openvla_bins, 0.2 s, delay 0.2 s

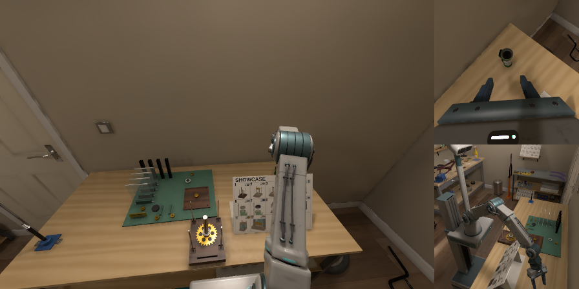R 397 86 938, 32 51 80, 77 35 -53, 59. Base. Camera 810, 0 -83 -55

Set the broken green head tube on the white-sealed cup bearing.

145 128 148 128 123 127 137 128 128 128
